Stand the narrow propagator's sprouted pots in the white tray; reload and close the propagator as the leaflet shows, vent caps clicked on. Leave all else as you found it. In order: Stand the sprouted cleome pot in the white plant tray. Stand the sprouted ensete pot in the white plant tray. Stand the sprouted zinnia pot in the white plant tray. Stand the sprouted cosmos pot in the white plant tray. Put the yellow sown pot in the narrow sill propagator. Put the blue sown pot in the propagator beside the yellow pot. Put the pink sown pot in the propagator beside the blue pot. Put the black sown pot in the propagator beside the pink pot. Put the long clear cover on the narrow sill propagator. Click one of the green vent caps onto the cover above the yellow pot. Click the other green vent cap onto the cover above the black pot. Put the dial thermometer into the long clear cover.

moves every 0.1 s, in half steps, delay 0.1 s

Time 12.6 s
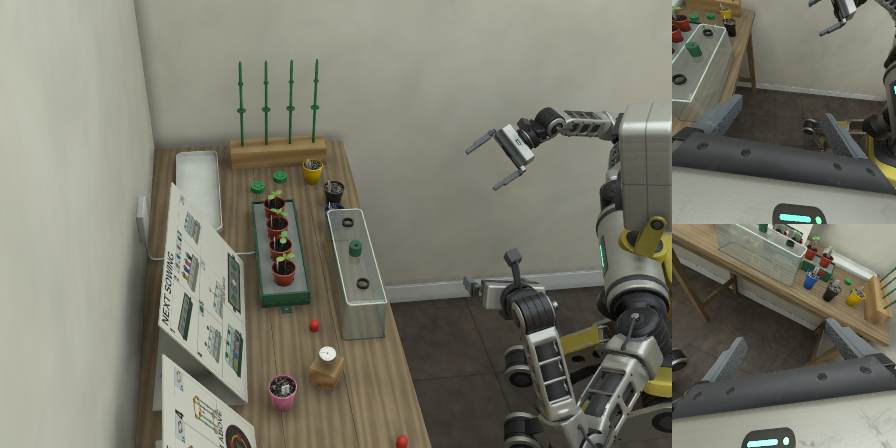C541 R613768612421551466442457569110e722759653 L599752495494552585600504505110e631783417

hold
R500498500 L500498500
R500490500e500490500 L500490500e500490500
R500478500e500478500 L500478500e500478500
R500470500e500466500 L500468500e502468500
R500462500e500458500 L500462500e502460500
R500454500e500454500 L500454500e500454500
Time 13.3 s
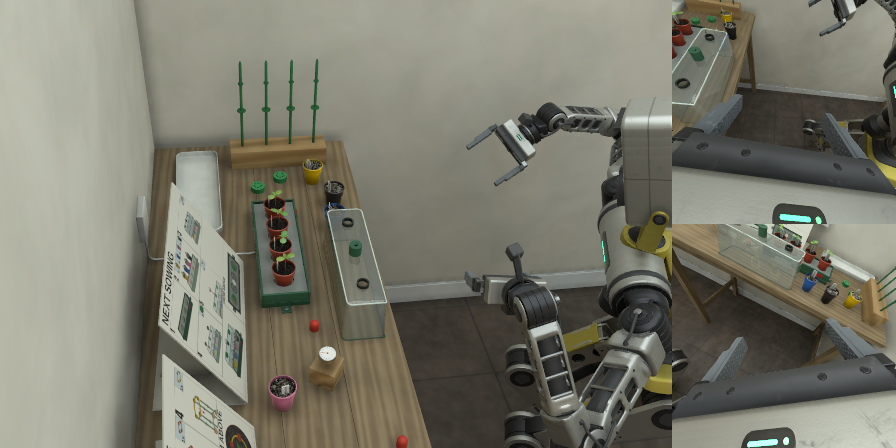C541 R613763612421551466442457569110e722754653 L599748494494552585600504505110e631778417

R500446500e496456500 L500446500e494450503
R500448500e496460500 L500448500e494452503
R500456500e498462500 L500456500e498458500
R500462500e500462500 L500462500e500464500
R500462500e500462500 L500462500e500462500
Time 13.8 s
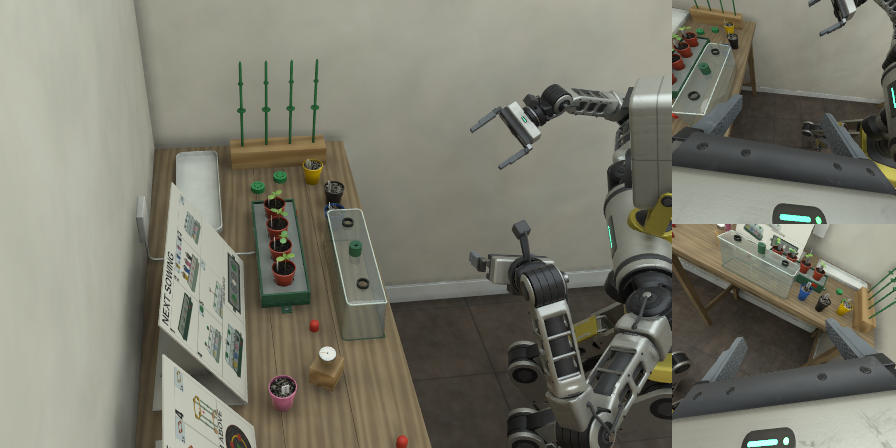C541 R613750612421551466442457569110e722742653 L599734495494552585600504504110e630765417

R500462500e500462500 L500464500e500462500
R500464500e500464500 L500464500e500464500
R500464500e500464500 L500464500e500464500
R500464500e500464500 L500464500e500464500
R500466500e500464500 L500464500e500464500
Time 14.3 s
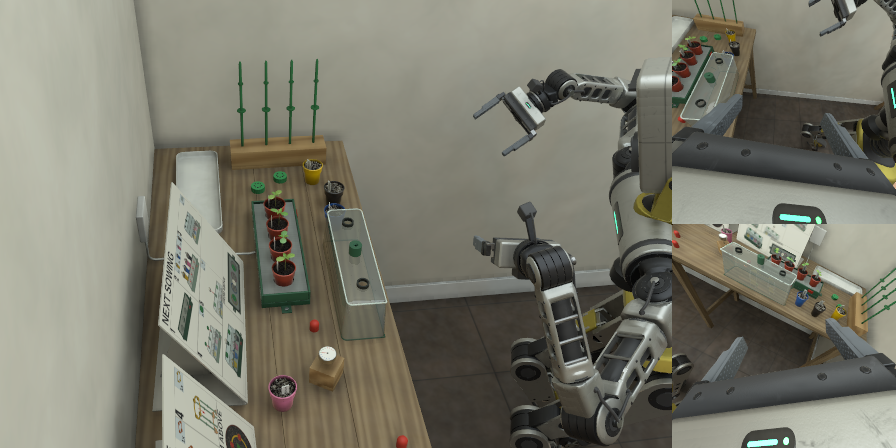C541 R613739612421551466442457569110e721732653 L599724495494552585600504505110e630755418

R500466500e500464500 L500466500e502464500
R500462500e500460500 L500462500e502462500
R500456500e500456500 L500458500e500458500
R500458500e500456500 L500458500e500458500
R500458500e500458500 L500456500e500456500
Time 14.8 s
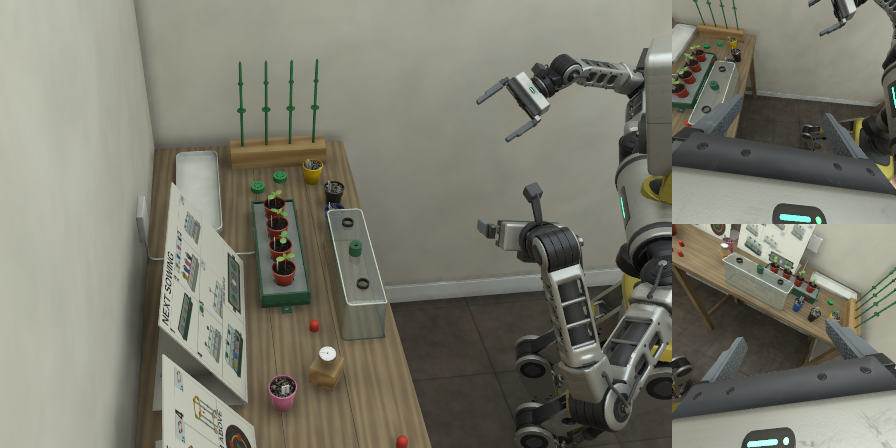C541 R613729612421551466442457569110e721721653 L599713495494552585600504504110e630744418

R500456500e500456500 L500456500e500456500
R500458500e500456500 L500458500e500456500
R500460500e502456500 L500460500e502458500
R500464500e504456498 L500464500e504462498
R500472500e506460497 L500472500e507468495
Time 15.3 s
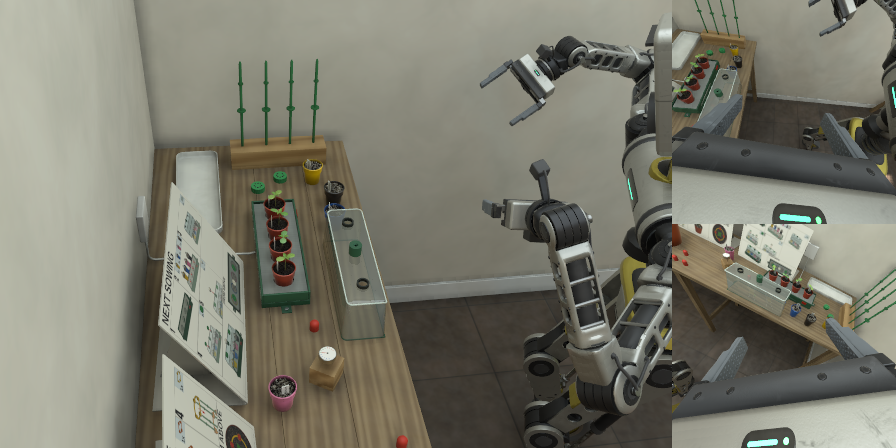C541 R613717612421551466442457569110e722709653 L599701495494552585600504504110e630732417

R500484500e502476500 L500484500e504480498
hold
hold
hold
hold
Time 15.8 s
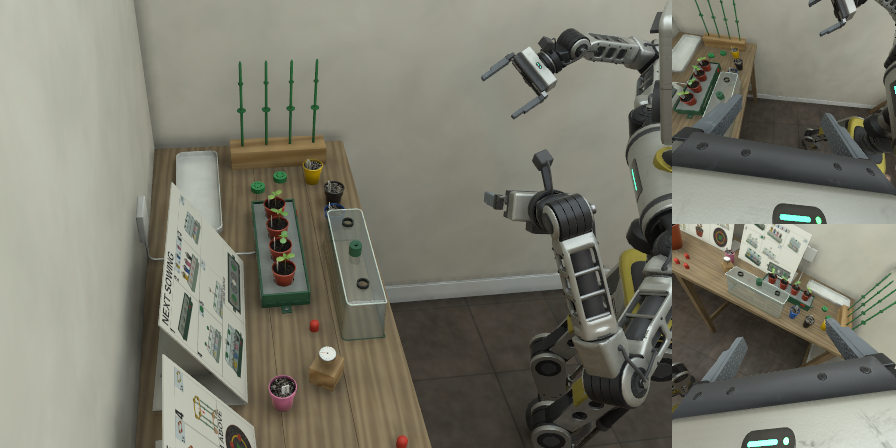C541 R613713612421551466442457569110e722704653 L599697495494552585600504505110e631728417

R500502498500500498500 L500500500500498500500
R495514494497498492500 L496508502498492498500
R493530489496494482500 L491518505496482496500
R488546485495492474500 L487526506493474495500
R488556481493492471500 L485532506491470493500
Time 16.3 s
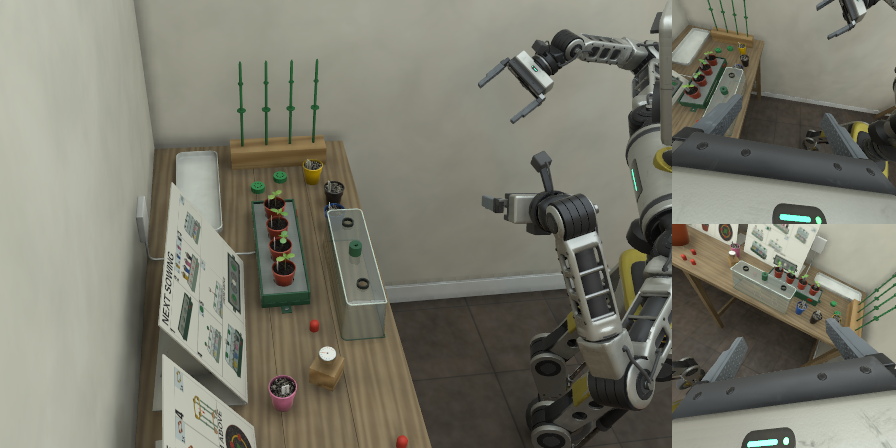C541 R612718610427558463436464568110e718705654 L598700495487554583599502514110e632727416

R488558481492492469500 L485534506491468493500
R488556481492490469500 L485534506491466493500
R488556481492490469500 L485532506491466493500
R488554483495492470500 L485532506491468495500
R490542487495494476500 L487534506491468495500
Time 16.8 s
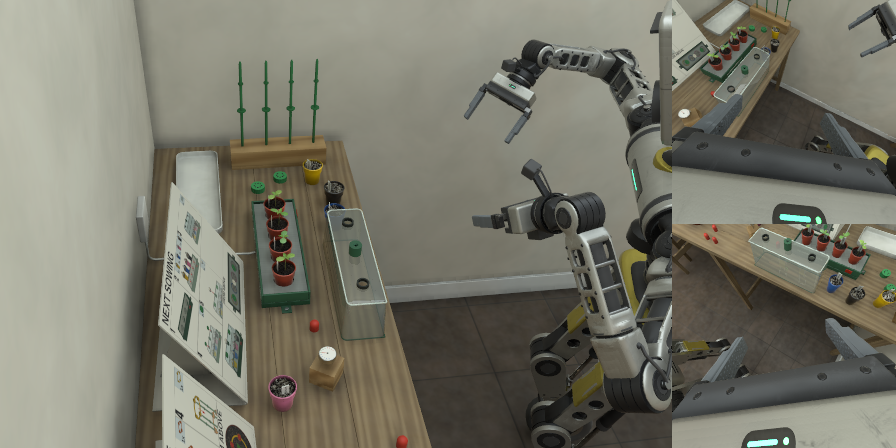C541 R608734605451573452424490564110e701713658 L594709497467562571590498544110e637725412

R495530489496496482500 L486534504491468493500
R497514494 L486532504491468493500
L489534505491468493500
R500500500500500500500 L489534505491466493500
L488532503491466493500
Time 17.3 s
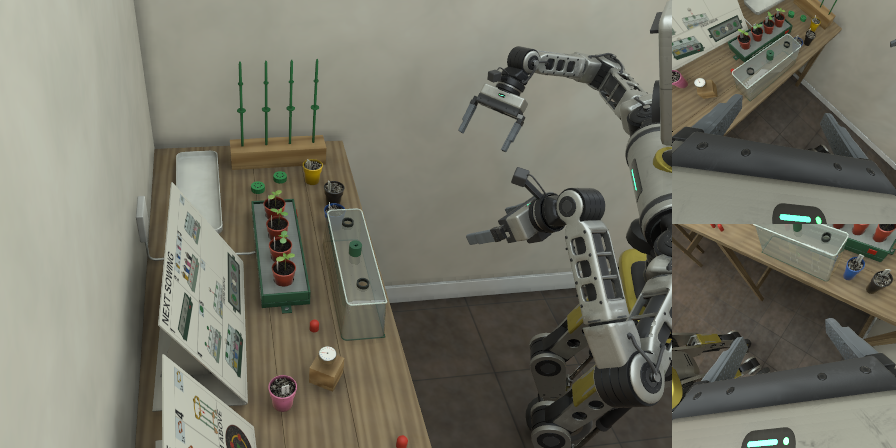C541 R607739603460576449422500562110e693717658 L590719498452570552571498570110e634724414

L488532503493468493500
L488532503493470495500
L492526501493476495500
L494516501494482497500
L496508500
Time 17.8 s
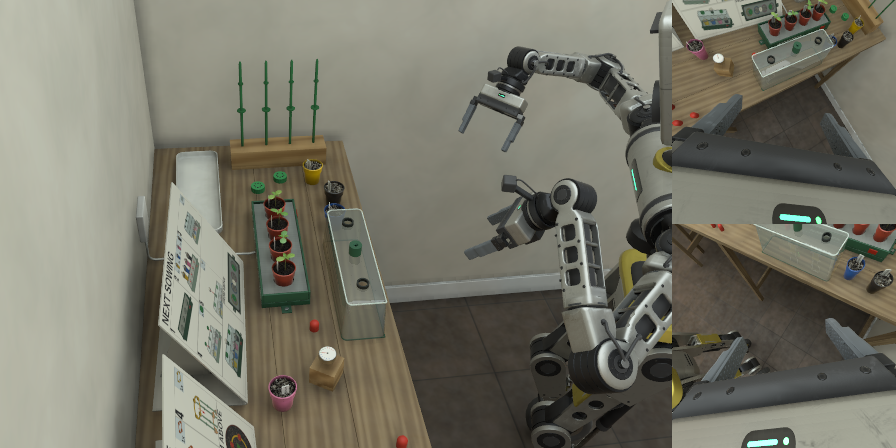C541 R607739603460576449421500562110e693717658 L587727499444576532550500587110e625725421

hold
hold
hold
hold
B507500498
B518500496
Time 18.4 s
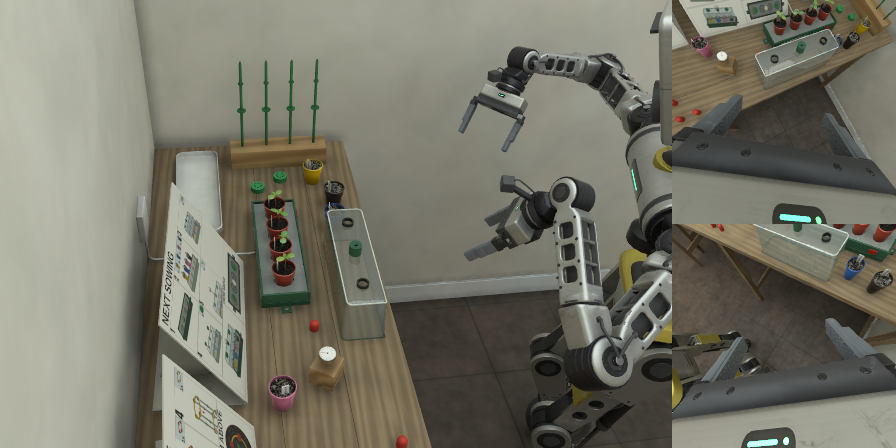C541 R607739603460576449421500562110e693717658 L587728499443576531548500588110e624725422

B531500493
B543500491
B552499488
B558499487
B561499486
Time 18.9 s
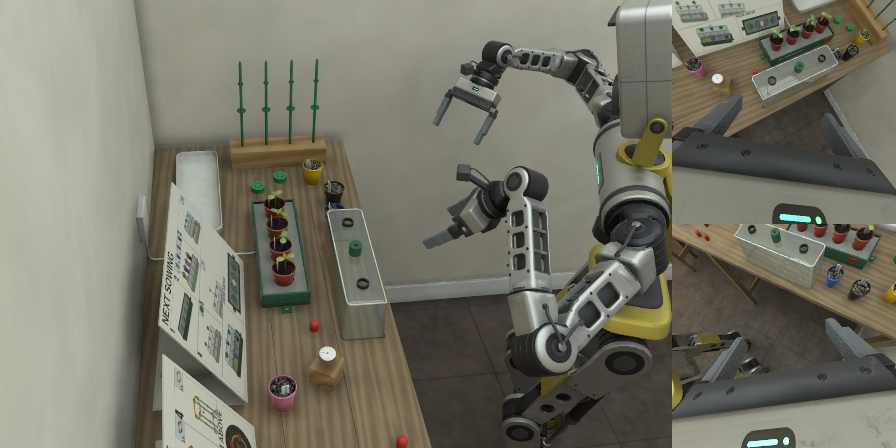C541 R589739610458576451424500565110e679717662 L564728508444576533551500586110e603725428

B562499486
B559499486
B554500487
B547500489
R502498500 B538500492
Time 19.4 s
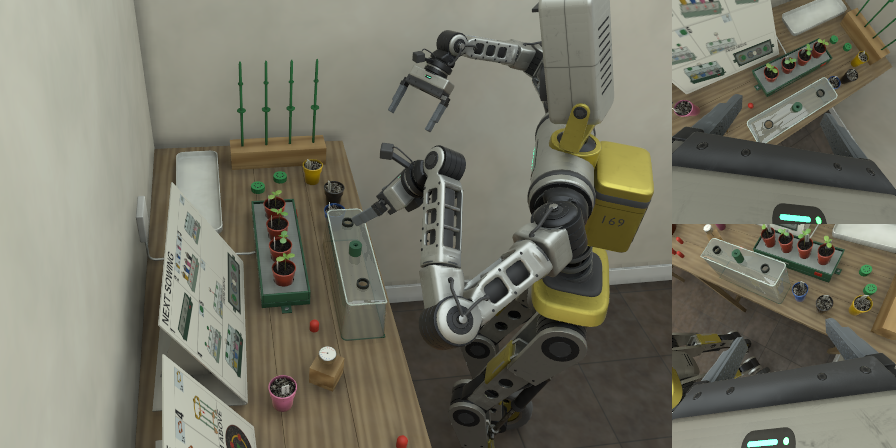C541 R561739623456576453427500569110e654717670 L532728522446577535555500583110e565725441

B527500494
L504498500 B514500497
B507500503
B513500515
B528500530
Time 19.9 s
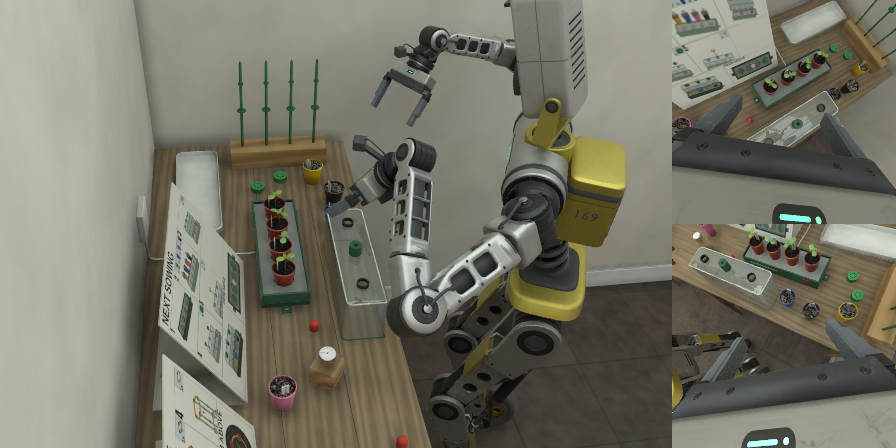C541 R551739627455576453428500569110e643717673 L522728526446576536556501583110e551725446

R492504499 L492504501500498498500 B543501544
R492504499 L494504499 B553502553
B557503557
B554503555
B547503548
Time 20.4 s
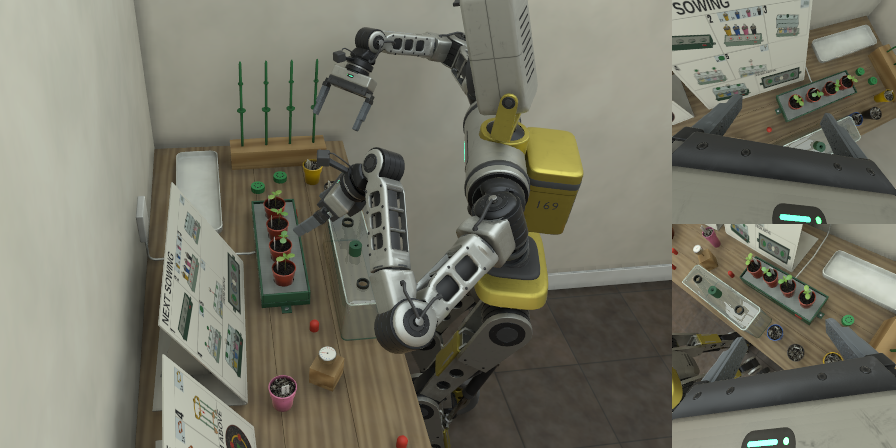C541 R511739615465576446416500554110e598717678 L501728510441577525539500592110e546725438

B536502537
B522500523
R504498502 L502498502
hold
hold
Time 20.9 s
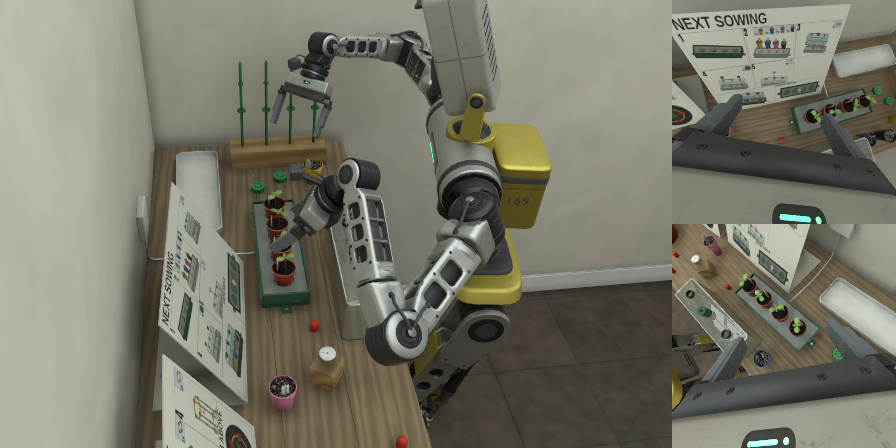C541 R491739606471577443411500546110e565717676 L491728500439577519530500595110e542725432

R500500500 L500500500
hold
hold
hold
hold
R491524493500506500492
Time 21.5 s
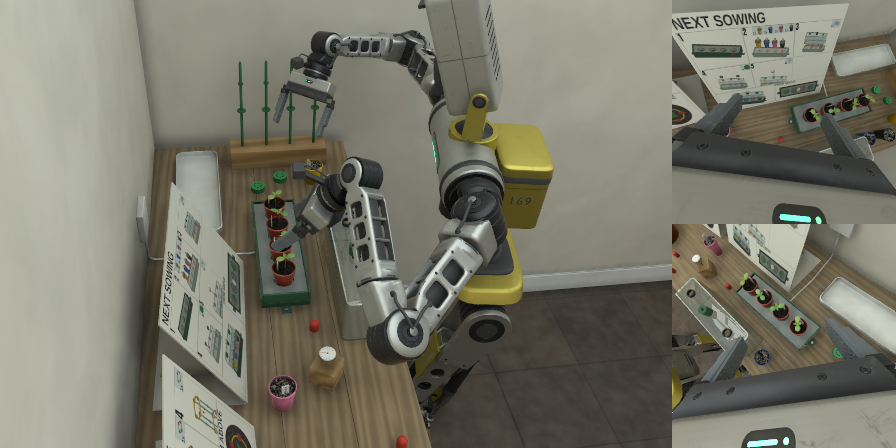C541 R492739606470576443411500546110e566717676 L492728501439577519530500595110e542725432

R484550486502514500479
R477572478502522498500
R473584475502526498487
R471588475502526500500
R473584475500524500494
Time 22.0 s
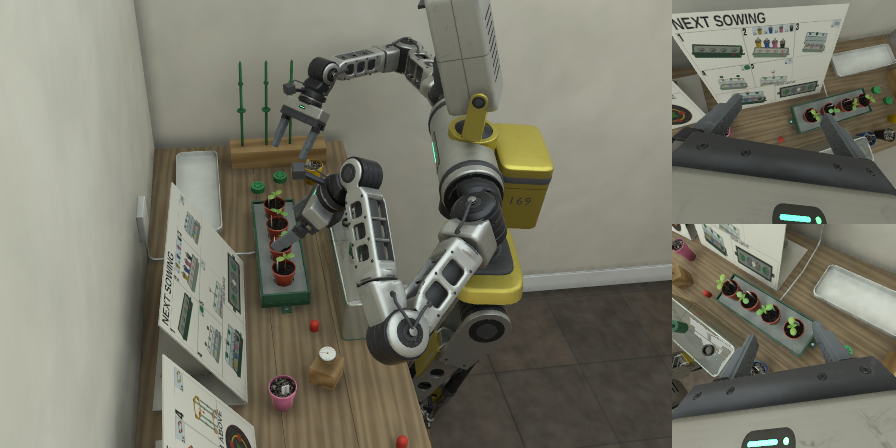C541 R486756601462578450421500561076e563721675 L492728501439577519530500595110e542725432

R478566480500520500500
R485546488502514500500
R493524495
R498508498500502500500
hold
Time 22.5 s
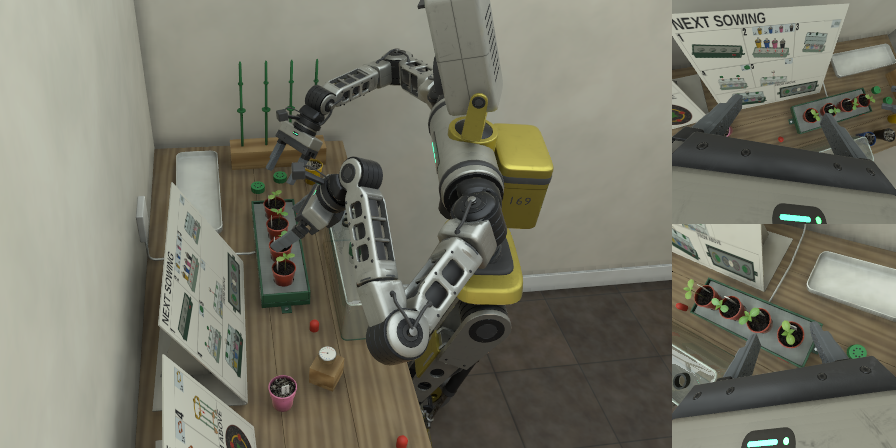C541 R482770597456578456429500571070e558728672 L492728501439577519530500595110e542725432

hold
R494528497
R489556493
R485566492
R485566492
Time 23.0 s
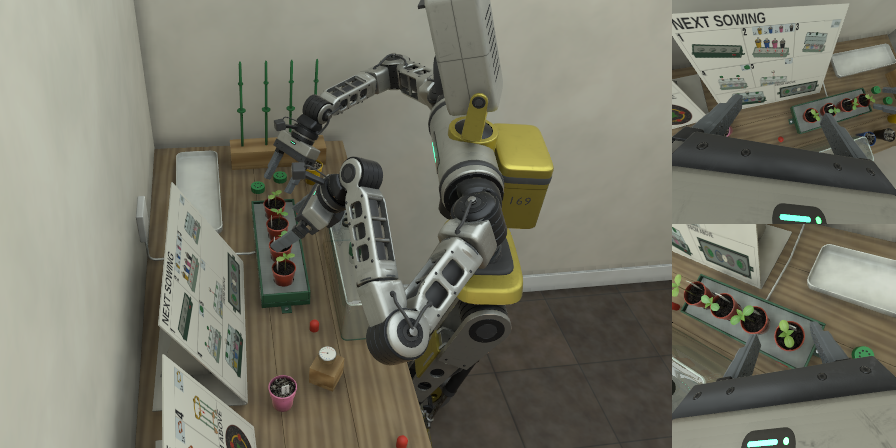C541 R480778596456578456429500571070e557731671 L492728501439577519530500595110e542725432

R491560493
R495550494
R495542494
R496538496e493510493
R498522498
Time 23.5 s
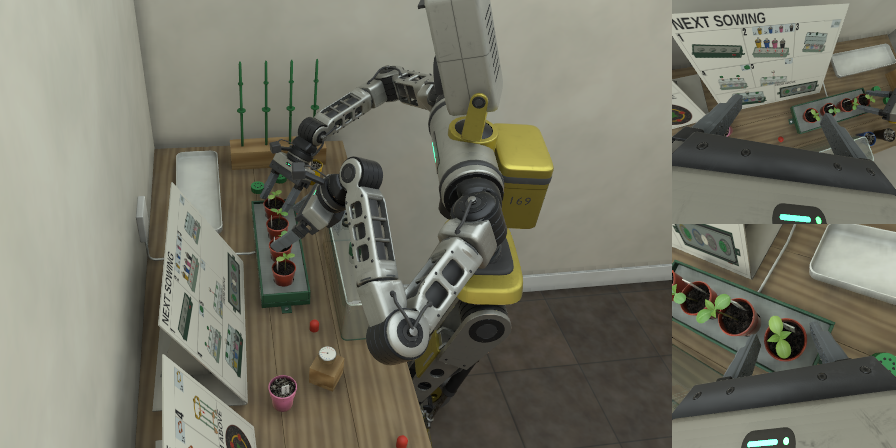C541 R478793594456578456429500571070e555738667 L492728501439577519530500595110e542725432

hold
hold
R500500500500500500460
R500500500500500500460
R500500500500500500460
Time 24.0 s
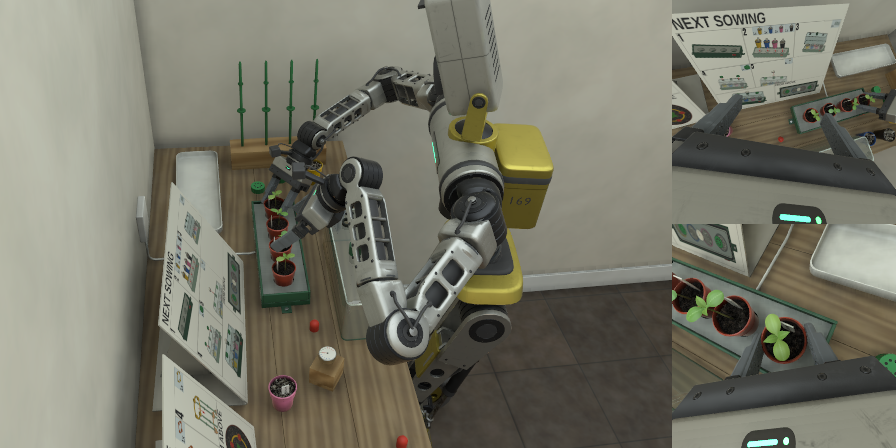C541 R478794594456578456429500571056e554739667 L492728501439577519530500595110e542725432

R500500500500500500490
R500500500500500500490
R500500500500500500490
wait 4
R500474500
R496452500500502500500
R477450507500508500500
R455462511500516500500
R434478518500526500500
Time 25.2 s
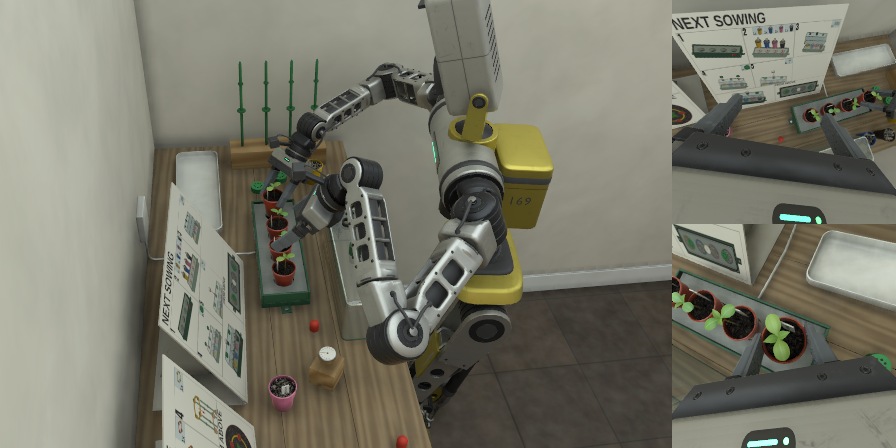C541 R476787595455578457431500573055e553736667 L492728501439577519530500595110e542725432

R418492523500532500500
R410496526500534502500
R408496526500534502500
R410496526502534502500
R412498526502534500500
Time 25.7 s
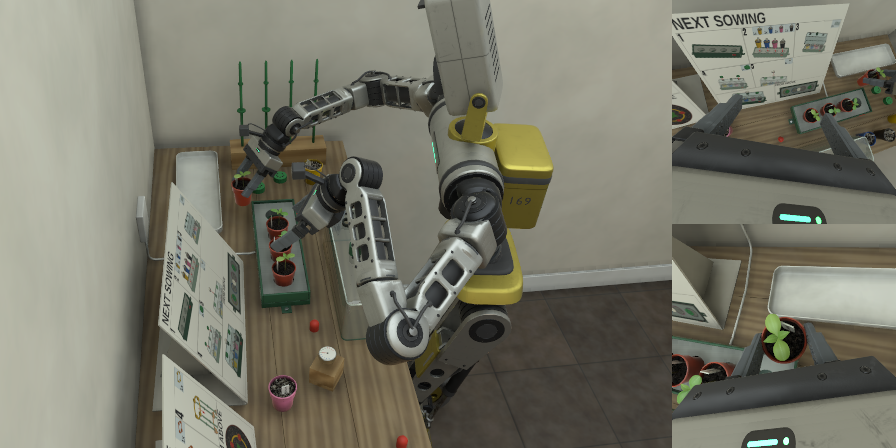C541 R453783601444578471455501589055e543740659 L492728501439577519530500596110e542725432

R410496526500536500500
R410496526500536502500
R414496526500534502500
R418496525500532502500
R434496522502526502500
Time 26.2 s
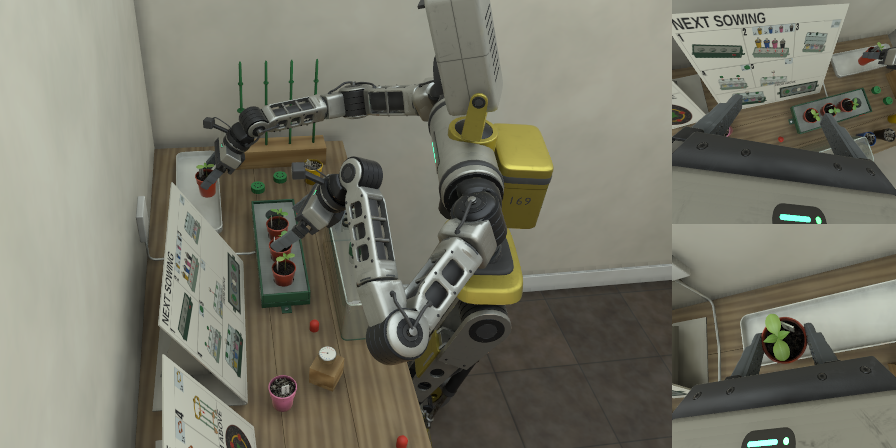C541 R429783608439578491486501599055e528741644 L492728501439577519530500596110e542725432

R455498515502518502500
R477498507
R492498503500502500500
hold
hold
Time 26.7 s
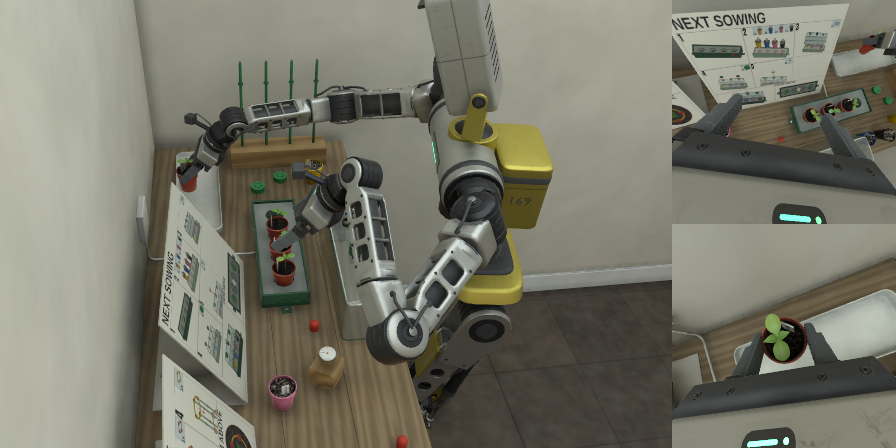C541 R418782612438578500500500600055e521738634 L492728501439577519530500595110e542725432

R500520502
R498542504
R498548504
R500542504
R502538502
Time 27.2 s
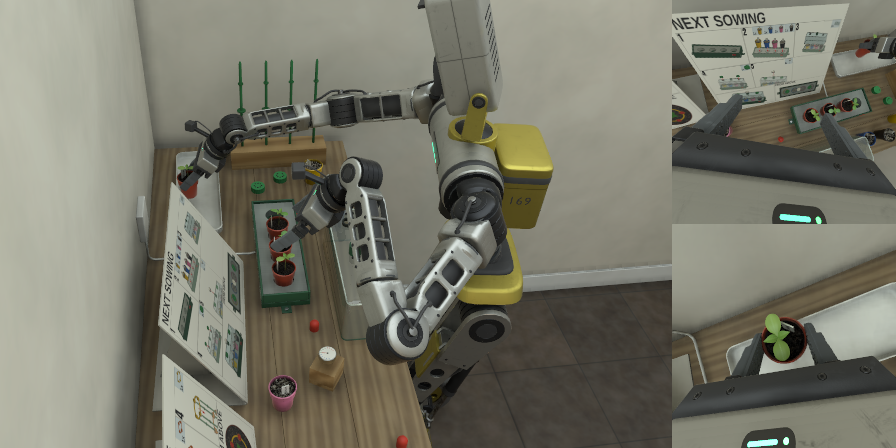C541 R418789612438578500500500600055e522740633 L491728501439577519530500595110e542725432

R500532498
R500524498
R500518502
R500510502
R500504500500500500513
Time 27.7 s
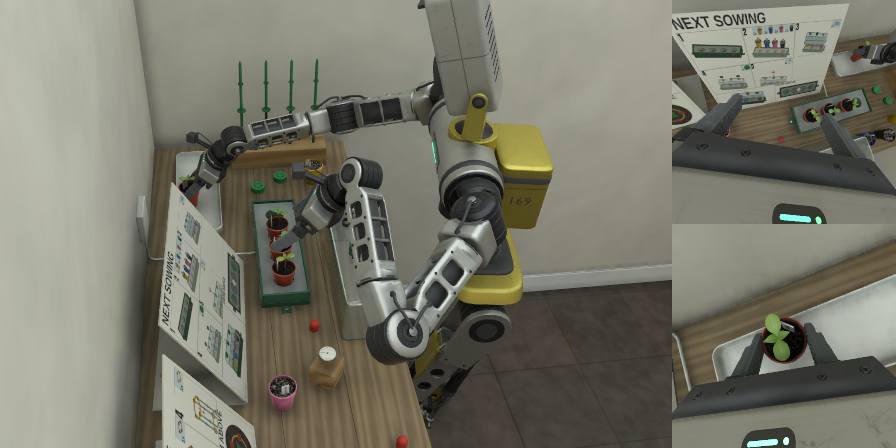C541 R418797613438578500500500600055e522743630 L492728501439577519530500595110e542725432

hold
hold
hold
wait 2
R506472499
R512446501
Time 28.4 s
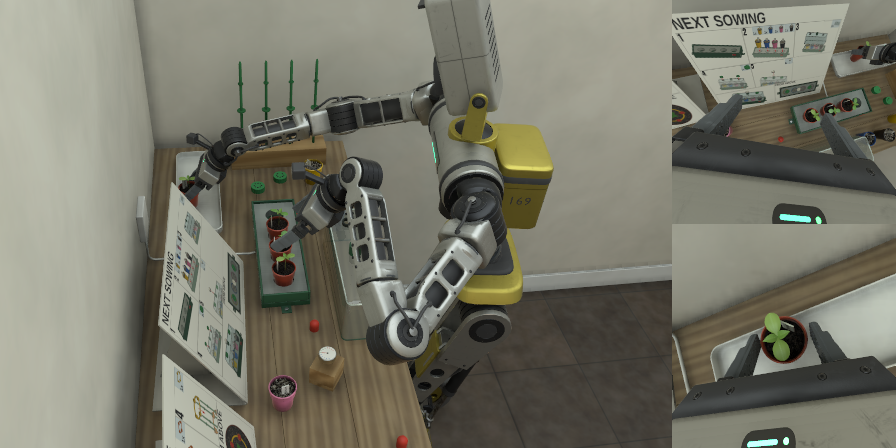C541 R418798613438578500500500600068e522743630 L492728501439577519530500595110e542725432

R527436505500494500500
R545444505500486500500
R565464509500476500500
R582484511500468500500e560492584
R591490504500466498500
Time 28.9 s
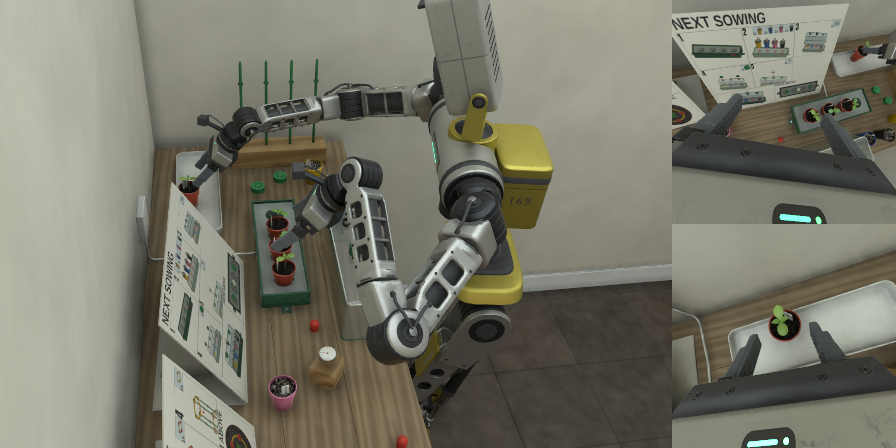C541 R428784614437578494490500599068e529741645 L492728501439577519530500595110e542725432

R592490494500466498500
R586488480500464500500
R581488467498464500500
R572486458498464498500
R563486453500464498500
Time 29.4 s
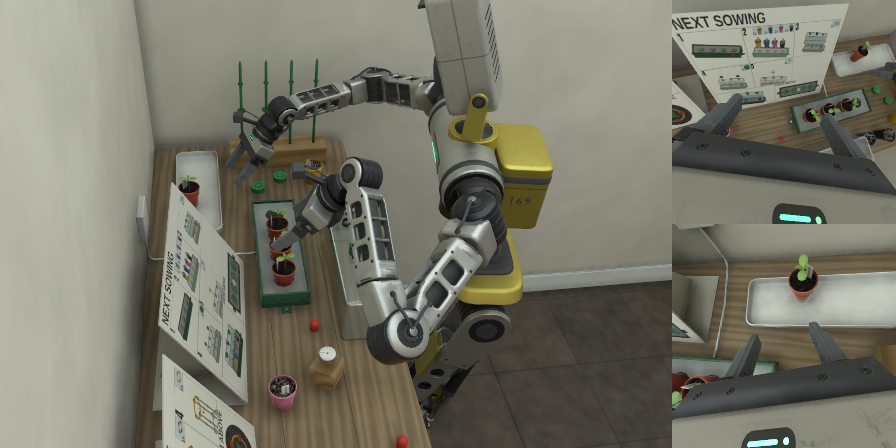C541 R452780610443578474459499591068e545737662 L492728501439577519530500595110e542725432

R558486447500464500500
R560486441500466500500
R561482435500466498500
R563482433500464498500
R561480431498464500500
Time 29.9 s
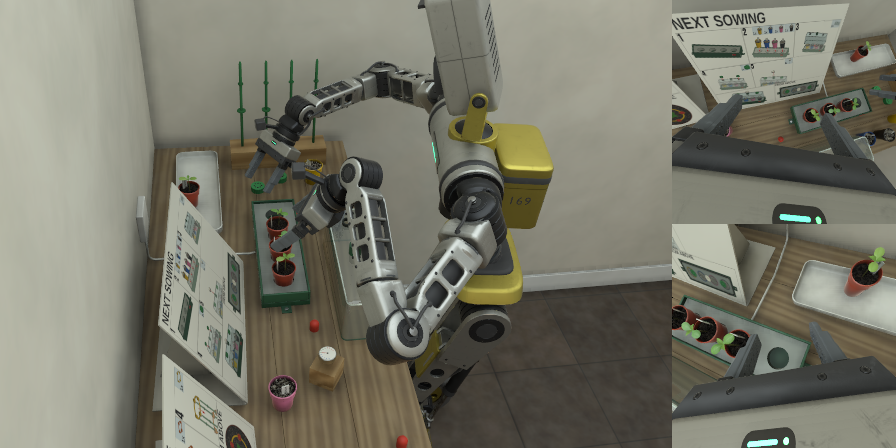C541 R470776595454578457431499573068e549735666 L492728501439577519530500595110e542725432

R557482433498468500500
R546486448500474498500
R532490464500482498500
R516494480500490500500
R505498493
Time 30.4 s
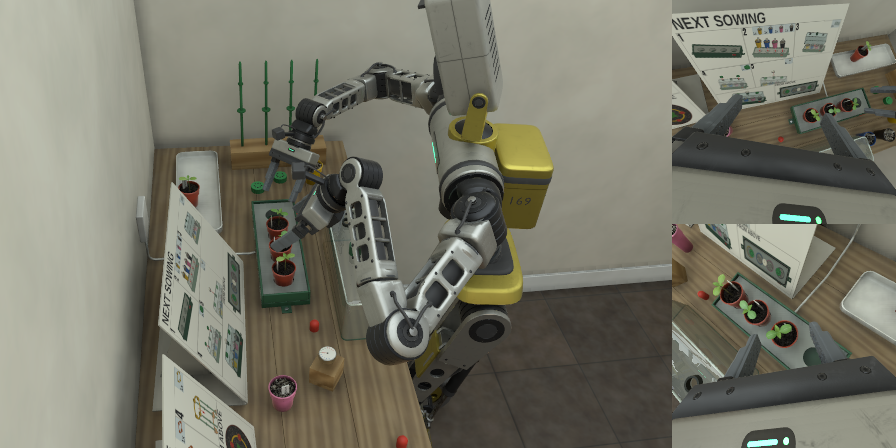C541 R483772580468578447414500552068e547735664 L492728501439577519530500595110e542725432

hold
hold
R495526494
R490554487
R490564483e492522485
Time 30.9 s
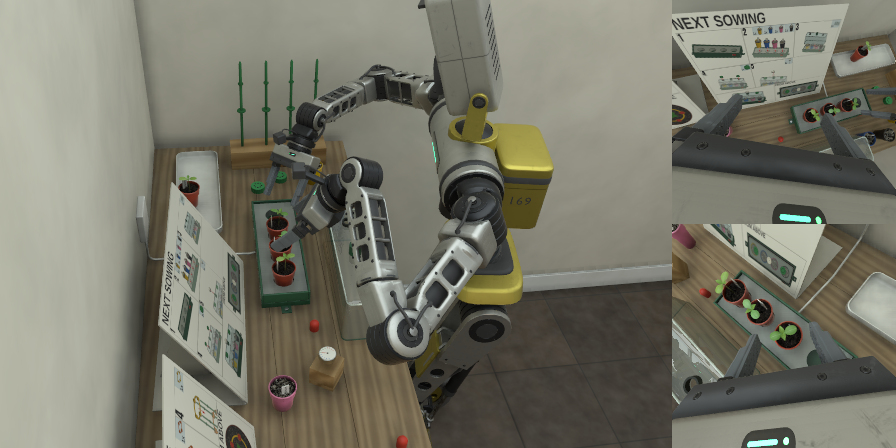C541 R483775578469578446414500550068e547737663 L492728501439577519530500595110e542725432

R492562485
R495554489
R497550494
R497542494
R498536496
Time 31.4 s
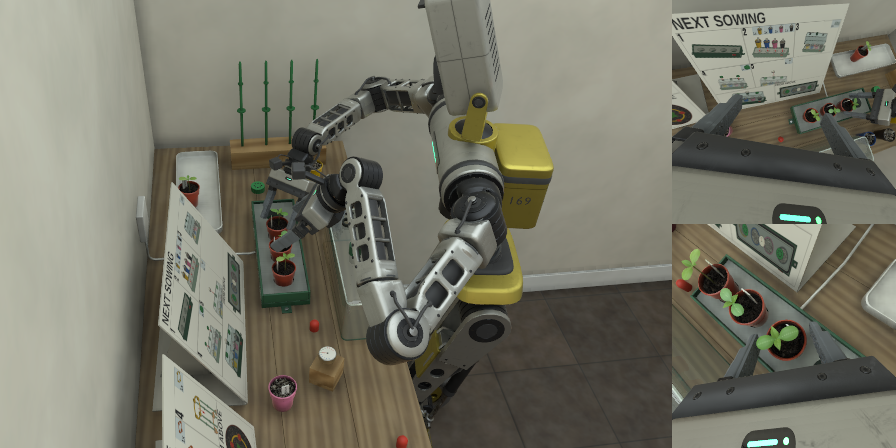C541 R482791575469578446414500550068e545743659 L492728501439577519530500595110e542725432

R498522498
hold
hold
R500498500500500500460
R500498500500500500460
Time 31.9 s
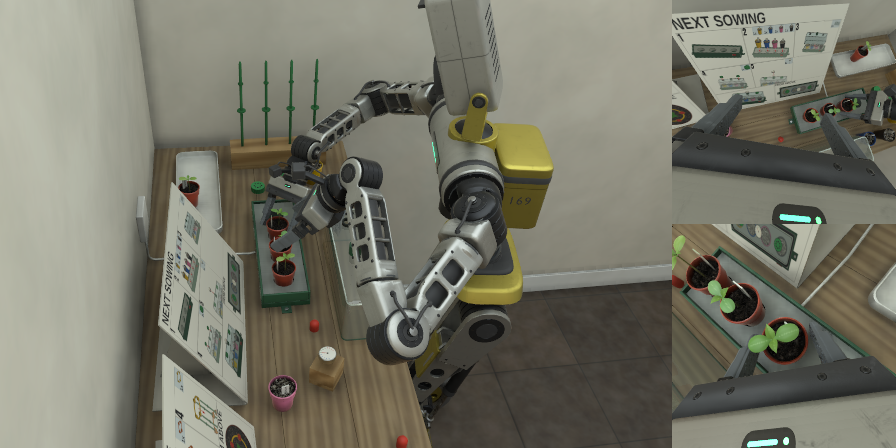C541 R481795574469578446414500550068e546745658 L492728501439577519530500595110e542725432

R500500500500500500460
R500500500500500500490
R500500500500500500490
R500500500500500500490
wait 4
R498472500
R494448503500502500500
R474450505500510500500
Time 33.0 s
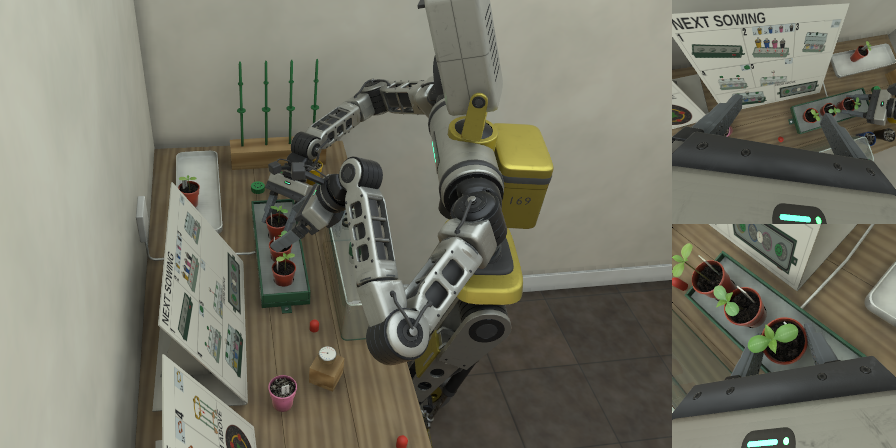C541 R481791574468578446414500550056e545744659 L491728501439577519530500595110e542725432

R451466510500522500500
R429482516500530500500
R418492519500534500500
R414496520500536500500
R412496520500538502500
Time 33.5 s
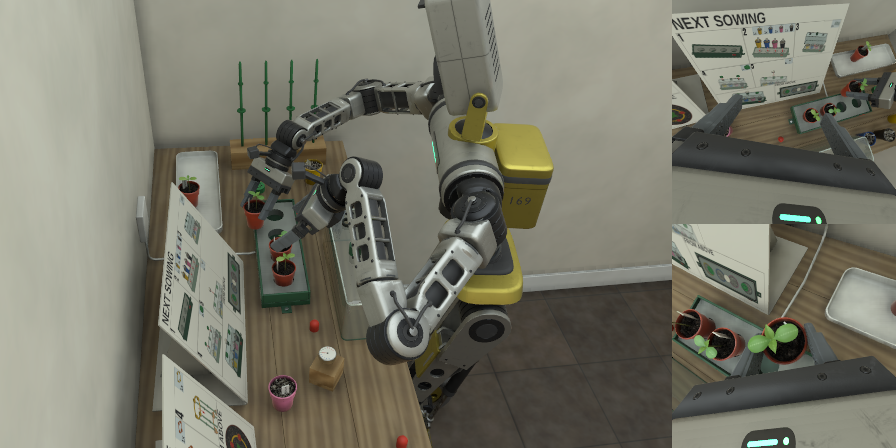C541 R464784578457578455429500570056e540743655 L492728501439577519530500595110e542725432

R414496522500538502500
R414496522500536502500
R414496522500536500500
R414496522500538500500
R416496522502538502500
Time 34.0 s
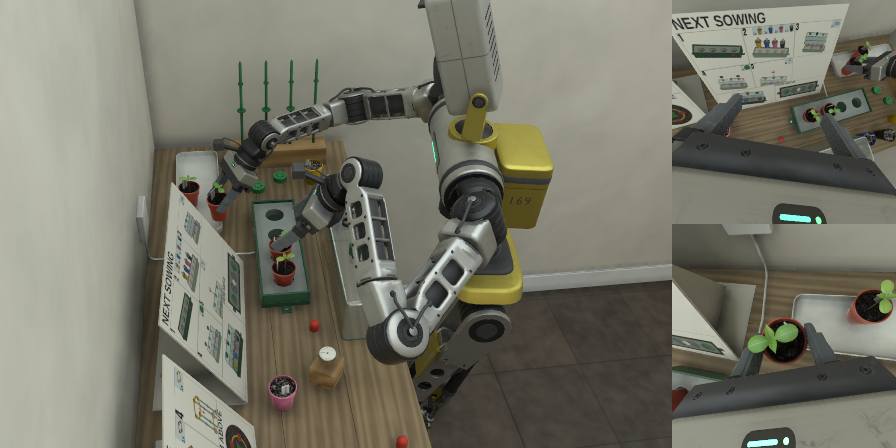C541 R440783584444578473457501590056e530744644 L492728501439577519530500596110e542725432

R420496521502536502500
R436496517500528502500
R455498513500520502500
R477498507
R492498501500504500500
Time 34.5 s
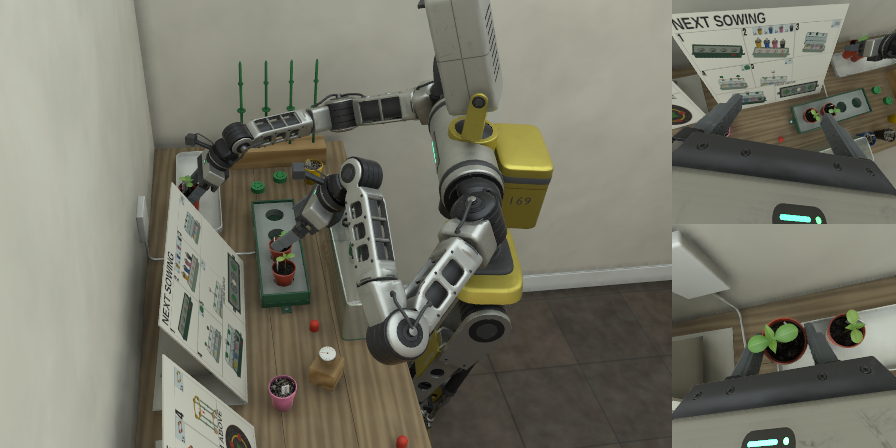C541 R423783589438578489482500598056e521741629 L492728501439577519530500595110e542725432

hold
hold
R500520502
R502542502
R502548502
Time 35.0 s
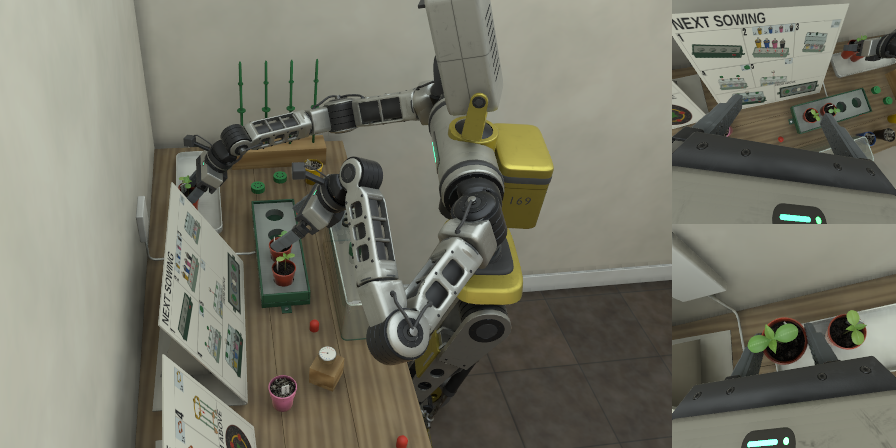C541 R422786589439578490483500599056e520741628 L492728501439577519530500595110e542725432

R500542500
R500538500
R500532500
R500524500
R502518500
